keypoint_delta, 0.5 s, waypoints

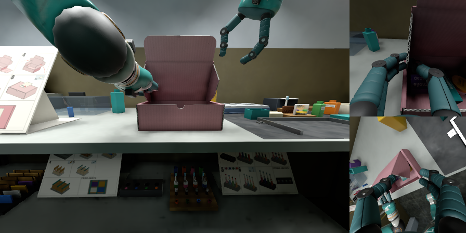R 174 -108 368, -28 90 32, 74 42 -53, 49, tips 0 -34 146, 12 33 147, -12 32 147. L -97 -8 387, 0 20 98, 100 1 -1, 0, tips 0 6 145, 12 -7 146, -12 -8 146. Base. Head 0 12. Camera 110, 0 20 98, 100 0 0

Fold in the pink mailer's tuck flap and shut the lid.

R528448534457475488403477436t500500500i500500500m500500500 L500501500500501500500501500t500478488i500518491m500520490 B500500500 E501500
